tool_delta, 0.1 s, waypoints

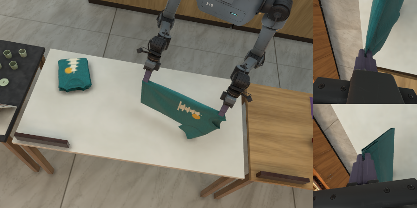R 90 1196 808, -20 88 -42, 36 47 81, 4. L 489 1196 626, -20 88 -43, 36 47 81, 4. Base. Camera 1555, 11 87 48, 99 -12 0

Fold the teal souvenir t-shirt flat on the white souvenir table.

R502487523500500500496 L502487523500500500497 B500500500
